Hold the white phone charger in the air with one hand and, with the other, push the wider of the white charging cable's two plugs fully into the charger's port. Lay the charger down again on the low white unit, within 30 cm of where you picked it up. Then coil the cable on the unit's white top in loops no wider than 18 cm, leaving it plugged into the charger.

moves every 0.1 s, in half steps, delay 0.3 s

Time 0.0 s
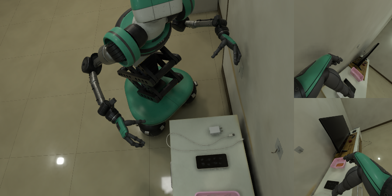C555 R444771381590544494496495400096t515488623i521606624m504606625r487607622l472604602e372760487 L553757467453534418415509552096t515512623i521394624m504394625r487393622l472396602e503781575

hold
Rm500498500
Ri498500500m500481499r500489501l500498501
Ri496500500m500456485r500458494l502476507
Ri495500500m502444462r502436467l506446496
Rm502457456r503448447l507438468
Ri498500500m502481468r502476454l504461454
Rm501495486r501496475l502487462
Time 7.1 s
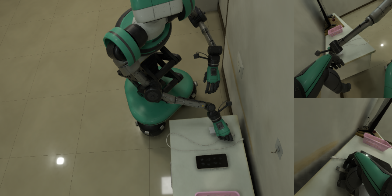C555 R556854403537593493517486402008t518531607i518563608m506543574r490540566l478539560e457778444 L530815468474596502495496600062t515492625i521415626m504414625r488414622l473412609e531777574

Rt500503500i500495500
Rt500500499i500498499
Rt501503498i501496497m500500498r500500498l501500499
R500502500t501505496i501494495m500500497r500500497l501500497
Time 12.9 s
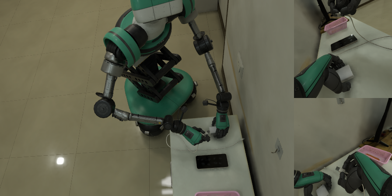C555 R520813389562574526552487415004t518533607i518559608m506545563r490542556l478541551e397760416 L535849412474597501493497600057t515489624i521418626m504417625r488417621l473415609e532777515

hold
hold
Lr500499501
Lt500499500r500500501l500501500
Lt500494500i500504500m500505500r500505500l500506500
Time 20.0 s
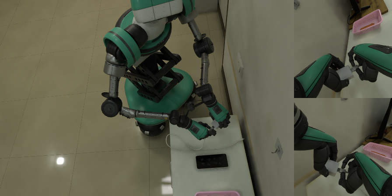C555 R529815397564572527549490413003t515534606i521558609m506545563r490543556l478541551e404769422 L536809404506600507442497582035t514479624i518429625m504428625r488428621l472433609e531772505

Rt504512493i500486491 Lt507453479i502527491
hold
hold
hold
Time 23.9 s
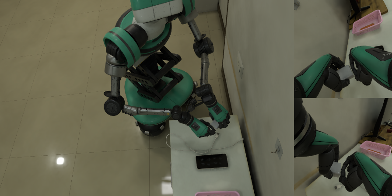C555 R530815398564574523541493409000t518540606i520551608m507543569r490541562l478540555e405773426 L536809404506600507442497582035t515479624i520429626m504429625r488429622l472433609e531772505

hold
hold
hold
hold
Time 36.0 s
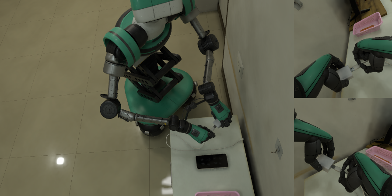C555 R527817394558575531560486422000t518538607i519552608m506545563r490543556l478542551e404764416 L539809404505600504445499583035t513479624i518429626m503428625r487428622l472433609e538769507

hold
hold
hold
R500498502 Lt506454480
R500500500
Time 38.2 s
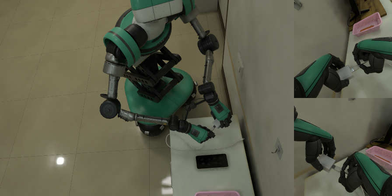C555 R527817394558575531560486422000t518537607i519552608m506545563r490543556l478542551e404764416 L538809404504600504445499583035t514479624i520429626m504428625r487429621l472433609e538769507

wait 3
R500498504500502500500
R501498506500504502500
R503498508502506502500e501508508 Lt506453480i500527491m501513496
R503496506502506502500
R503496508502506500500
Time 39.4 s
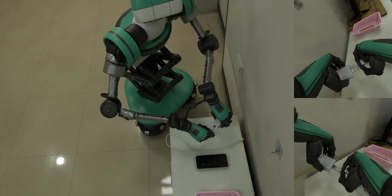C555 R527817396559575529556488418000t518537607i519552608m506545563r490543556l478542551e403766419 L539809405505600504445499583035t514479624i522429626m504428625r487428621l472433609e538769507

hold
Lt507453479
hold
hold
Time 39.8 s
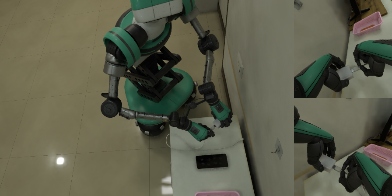C555 R527817396559576528555488417000t517537607i519553608m506545563r490543556l478542551e404768420 L539809405505600504445499583035t513479624i522429626m504428625r487428621l472433609e538769507

R507494505
R507494507502500500500
R509494509502502500500
R509492509500502500500 Lt508453479
R509492509500502500500
R509492509500502500500
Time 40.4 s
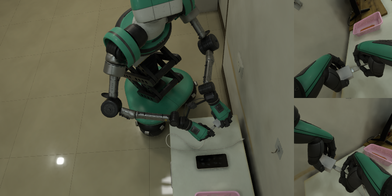C555 R528816396559576528554489417000t517537607i519553608m506545563r490543556l478542551e404768420 L539809405505600504445499583035t513479624i522429626m504428625r487428621l472433609e538769507

R509494509500502500500
R509492509
R509492509
Lt509453479m500514496
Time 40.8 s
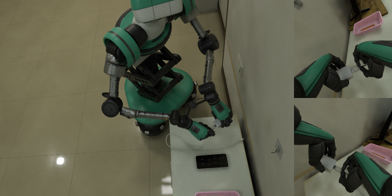C555 R528816397559576527552490415000t517537607i519552608m506545563r490543556l478542551e404769421 L539808405505600504444499583035t513479624i522429626m504428625r487428621l472433609e538769507

Rt502515490i502488493
hold
hold
R509494509500498498500
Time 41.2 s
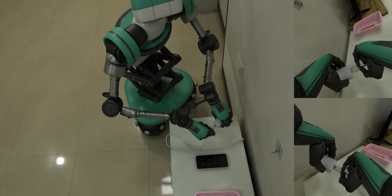C555 R528816397559577527552490415000t517537607i519552608m506545563r490543556l478542551e404769422 L540808405505600504444499583035t513479624i522429626m504428625r487428621l472433609e538769507

R511492511500496498500 Lt510453479
R513492511500494498500
R513492511
R513492513500496496500
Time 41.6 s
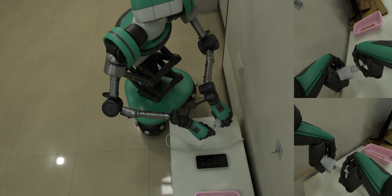C555 R528816397559577527552490415000t517537607i520552608m506545563r490543556l478542551e404769422 L539808405505600504444499583035t513479624i522429626m504428625r487428621l472433609e539769507

R513490513
R516490514
R516490514 Lt511452478
Rt502514491i502487491
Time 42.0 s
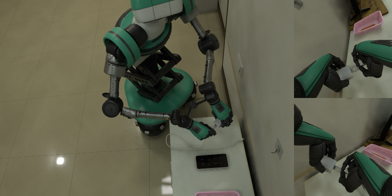C555 R529816397558577527554489416000t517537607i520552608m506545563r490543556l478542551e405769421 L540808405506600505444499583035t513479624i522429626m504429625r487428621l472433609e539769508

Lt507453479i498527490r501506499
hold
Rt504513493i502489493
hold
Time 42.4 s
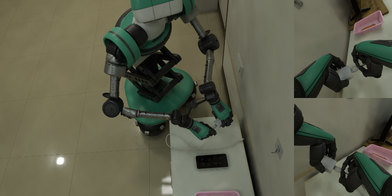C555 R529816397558576527554489416000t517537607i520552608m506545563r490543556l478542551e405769421 L540808405506600505444499583035t513479624i522429626m504428625r487428621l472433609e539769508

hold
Rt504513493
hold
hold
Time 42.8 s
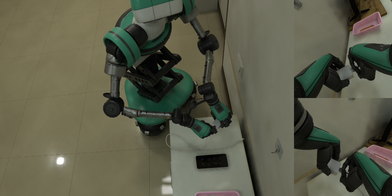C555 R531814399559576528554489417000t515540605i520550607m506545563r490543556l478542551e406770421 L538809404505600504445499583035t515479624i519429626m504429625r487429621l472433609e538769507

R498500498500500498500t504507496i501495496m500500502r500499502l500499501
R495500494502500496500t503496500i499507499m500499503r500499504l501498505 Lt504453479i501529490
R493502491501500494500t502488502i498515501m500497509r500497507l501497506
R493504489501500492500t501487503i498515502m500499509r500498508l501499505
R493506491501500492500t500489503m500498505r500499505
R493508493503500492500t500495500m500501503r500500502l500500502 Lt503453479m501513495
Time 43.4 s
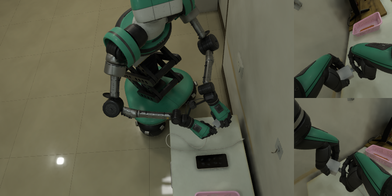C555 R530814398560575529554488417000t517539605i520553606m506544565r490542559l478540553e405769421 L538809404505600504445499583035t515479624i519429626m504429625r487429621l472433609e538769507

R494510497503500494500t500499499r500500501l500500502
R496512498501500494500t500501499i499499500m500501502r500500501
R500510500l500500502
R500508502500500496500t500501500
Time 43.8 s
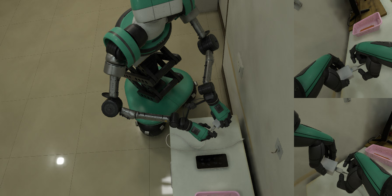C555 R529816396564571529554486417012t517527608i518566608m506542573r490540565l479539557e404769421 L538809404505600504445499583035t515479624i519429626m504429625r487429621l472433609e538769507

R502504502
R500502502 Lt502453479i501528490
R500500500
R500500500
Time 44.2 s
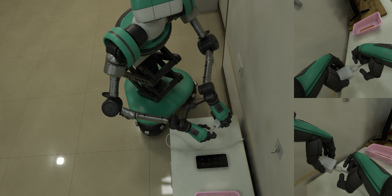C555 R529818396566569530553485417011t517528607i517565608m506543574r490540566l478539560e404770422 L538809404505600504445499583035t514479624i519429626m504429625r487429621l472433609e538769507

hold
hold
R499498506498508504500
R495496509497518508500t500502500i500497500
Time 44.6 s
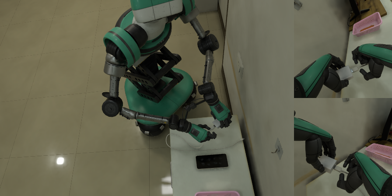C555 R529818396567568530553485417011t517528607i517565608m506543574r490540566l478539560e404770423 L538809404505600504445499583035t512479624i521429626m504428625r487427622l472433609e538769507

R493498507499516506500t500502499i500498499
R496498500t501508496i502492496m500500498r500500498l501500498 Lt506454479i499527490
Rt500503500i500497500m500501500r500500501l501500500
Rt500504498i501495498m500500499r500500499l500500499
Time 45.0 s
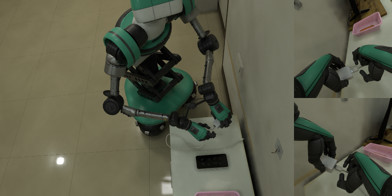C555 R528818397566571524547486413010t517529607i518564608m506543574r490540566l478539560e404774428 L538809404505600504445499583035t511479624i521429626m504428625r487427622l472433609e538769507

Rt499498502i499502502m500500501r500500501l500500501
Rt500499500i500498500
Rt501505498i501493498m500500498r500501498l500500498
Rt500503501i500496501m500500501r500500501l501500500
Rt500503501i501496501r500500501l500500501
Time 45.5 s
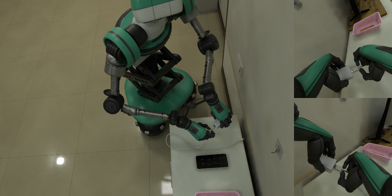C555 R528818397566571523546486412002t518534605i519559606m506543573r490540565l479539559e404775430 L538809404505600504445499583035t512479624i521429626m504428625r487427622l472433609e538769507

Rt499497502i500497502
Ri501495500
Rt500500499i500499499 Lt507454480i499527491
Rt501507497i501494496m500500498r500500498l500500498
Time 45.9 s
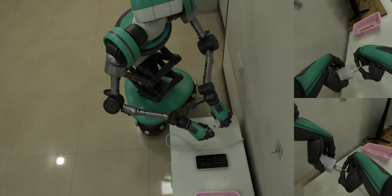C555 R528818397566571523546486412000t518536605i519555607m506543573r490540565l479539559e404775430 L538809404505600504445499583035t512479624i521429626m504428625r487427622l472433609e538769507

Rt501510496i501493495m500500497r500500497l501500497
Rt501509496
Ri502493496m500500497r500500497l501501497
Ri502492496m500500497r500500497
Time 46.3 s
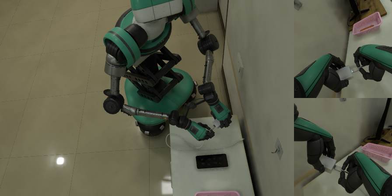C555 R528818397566571523546486412000t517535606i519553608m506543575r490540566l478539560e404775430 L538809404505600504445499583035t512479624i522429626m504428625r487427622l472433609e538769507

Rm500500497l500500498
Rt500510495i498491494m500500497r500500497l500500498 Lt508453479
Rt499512494i497491494m500500497l500500498
Rt500514493i498489493m500500497r500500497l500501498
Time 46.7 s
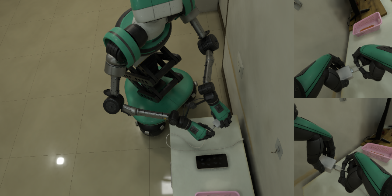C555 R528818397566571523546486412000t519537605i523552607m506543570r490540562l479540556e404775430 L539809405505600504445499583035t512479624i522430626m504428625r487427622l472433609e538769507

Rt501515491i501486490m500500497r500501497l500501498
Rt501517490i503484489m500500497l500501498
Rt502518489i504483488m500501498l500501498
R504496504m500501498r499501499
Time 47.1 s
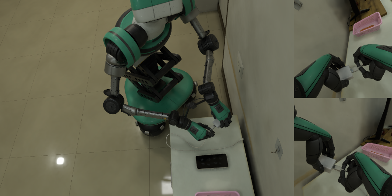C555 R528818397566571523546486412000t519538605i520552607m506543567r491540560l479540554e404775430 L539809405505600504445499583035t512479624i522430626m504428625r487427622l472433609e538769507

R509494505t502516490
R513492509498500500500m500501499r499501499
R515490510
R513490509
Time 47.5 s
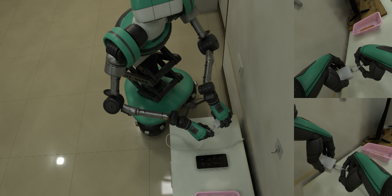C555 R528818397566571523546486412000t518540604i519552607m506544564r491541557l478541551e404775430 L539809404505600504445499583035t512479624i522429626m504428625r487427622l472433609e538769507

Rt502514492r500501500
R509492507 Lt510453479r499508498
hold
hold
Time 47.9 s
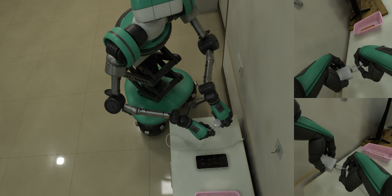C555 R529818397566572523546486412000t518541603i519552607m507545562r490542556l478542551e405776431 L540808405505600504444499583035t511479624i522430626m504428625r487427622l472433609e538769507

R511492507
R513490511500500500500
R515490512500502500500
R515488512
R515488512
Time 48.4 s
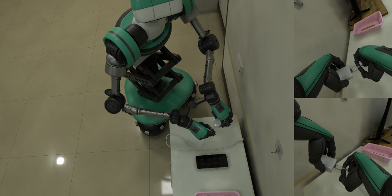C555 R530818397566572523546486412000t518541603i519552607m507545562r490543556l478542551e405776431 L540808405505600504444499583035t512479624i521429626m504428625r486427622l472433609e539769507

hold
Lt509453479i499527490r502507498
hold
hold
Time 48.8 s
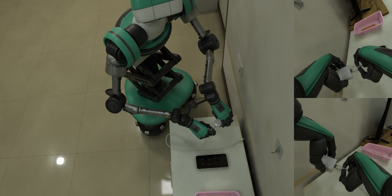C555 R530818398566572522545486412000t518541603i519552607m507545562r490543556l478542551e406777432 L540808405505600504444499583035t511479624i521430626m504428625r486427622l472433609e539769507

R513490511502500498500
R513490513502504498500
R516488514502504500500 Lt512454479r500507499
R516488514500504500500
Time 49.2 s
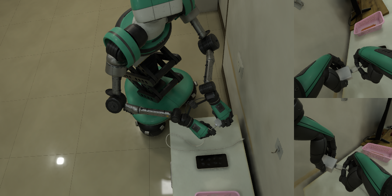C555 R531818398566572522545486412000t518541603i519552607m507545562r490543556l478542551e406777432 L540808405506600504444500583035t509479624i521430626m504428625r487426622l472433609e539769507

R517488512500504500500
R518488514
R517486512 Lt512454479r501507498
hold
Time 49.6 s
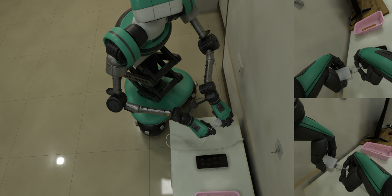C555 R531818399566572521542488410000t518541603i519552607m507545562r490543556l478542551e407779435 L541808405506600504444500583035t508479623i521430626m504427625r487425622l472433609e539769507

hold
R515486510502506498500 Lt513454480r501507499l500503500
R517486510504512500500
R517486510504516502500
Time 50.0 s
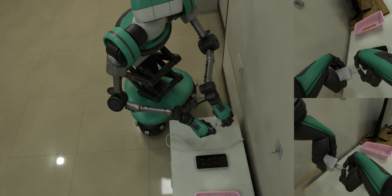C555 R531818400566572520540488409000t517541603i519552607m507545562r490543556l478542551e408779436 L541808405506600504444500583035t506479623i521430625m504427625r487424622l472433609e539769507

R511490507504518504500t503516490i504484488 Ll500500499
R511490509504518504500t503517490 Ll500498500
R513488507504516504500
R513488507502510502500i504484487 L488504499l500502500
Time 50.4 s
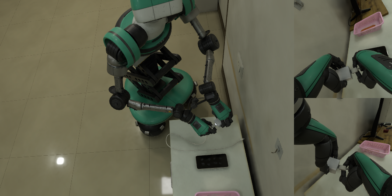C555 R532817400567572518535490407000t517541604i520549607m506545561r490543556l478542551e410782441 L540808405505600504444500583035t507479623i522430625m504427625r488424622l472434609e539769507

R513490507500504500500
Rt504517489
hold
hold
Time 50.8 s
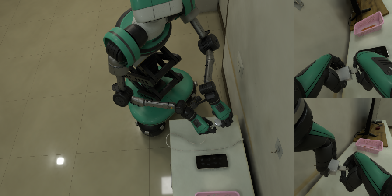C555 R533817401567573512523495403000t517541605i520549607m506546562r490543556l478542551e414785447 L540808405505600504444500583034t505478623i522430625m504427625r488423622l473433609e539769507

R504494504t503515491i503486489m500499502e502500496
R500496502t502505497i501497495m500498506r500499502l501498502e497498494
R494498501t501494501i499510500m500496508r500498507l500499504e493496495 Lt514454480l500501500
R492500499500498500500t501488503i498514500m500499510r500498509l500498505
R489500495500496502500m500500509l500499504 Ll500499500
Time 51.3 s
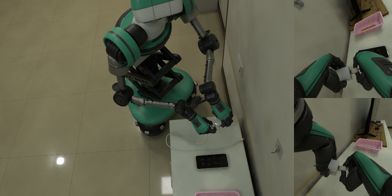C555 R533817401567573512523495403000t517541605i520549607m506546562r490543556l478542551e413785447 L540808405505600504444500583035t506478623i522430625m504427625r488423622l473434609e539769507

R489500493502494502500i499508500m500501508r500500504l500500502
R489498493502494502500t500498499i499504499l501500502
R489498495502494502500i500502499m500501505 Lt506453479l500501500
R490498497502494502500l500500502
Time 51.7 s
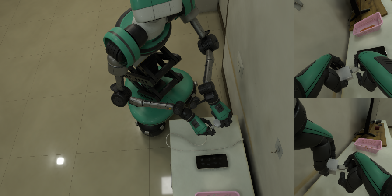C555 R530818400567573513524495403006t517532607i518562608m506543571r490540565l478539556e411784445 L539808405505600504445499583035t510479624i522430625m504427625r488425622l473435609e538769507

R492498497502494502500i500499500m500500501l500500502
Ri500498500m500500498
Lt505453479m500514496l499499500
Ri500498500m500500498
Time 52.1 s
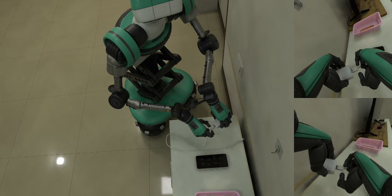C555 R528818399566573517528497404010t517530606i517567607m506544577r490540566l479539558e408782441 L538809404505600504445499583035t511479624i522430625m504428625r488426621l473435609e538769507

hold
Lt505454479l501501500
hold
R498498498
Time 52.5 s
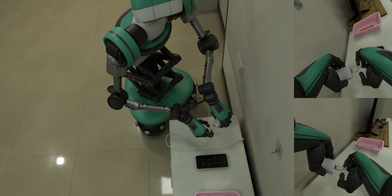C555 R528818399565574518530498405010t517530606i518565607m507544575r490540566l478539559e407781440 L538809404505600504445499583035t510479624i522430625m504427625r488426622l473435609e538769507

R497498492t501503499i501497499m500500498r500500499l501500499
R499498492t500504500i500496500m499500500r500499500l501500500
R499500494i500496500r500499500
Rt500503501i500496501m500500501r500500501
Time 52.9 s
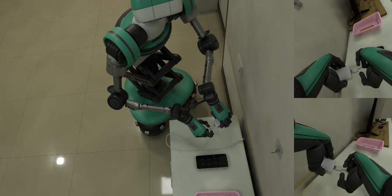C555 R527818399565574518530498405009t517530606i518564607m507544575r490540566l478539559e407781440 L538809404505600504445499583035t508479623i522430625m504427626r488425622l473434609e538769507

Ri501496500r500501500 Lt506454480m500515495l501502500
Rt500502500i500496500
Rt500498499i500499499
Rt501505497i501494497m500500498r500500498l500500499
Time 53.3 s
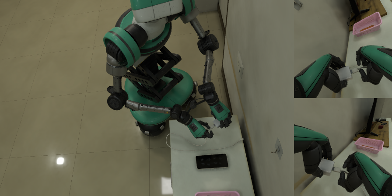C555 R527818397565574518530498405003t517534606i518560608m506543574r490540566l479539559e407780439 L538809404505600504445499583035t508479623i522430625m504427626r488424622l473434609e538769507

Rt501512493i502489493m500500497r500500497l500500497
Rt502518490i503484490m500500497
R500498500t502514492i503488493m500500497r500500497
Rt501509496i502492497m500500497r500500497l501501498
